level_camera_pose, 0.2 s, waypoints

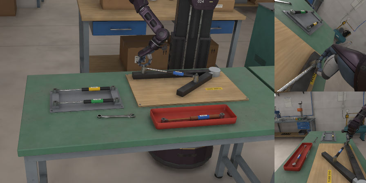R 82 777 1702, 1 100 0, -98 1 -19, 2, tips 15 28 89, 15 48 92, 5 36 56, -8 33 50, -17 33 45. Base. Camera 843, 3 48 88, 100 -6 0
R520694675501600500402501481002t500500500i500500500m500500500r500500500l500500500 B500500500

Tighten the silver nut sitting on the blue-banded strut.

R521694675500600500407500536000t501506498i502491496m500500499r500500499l500501498
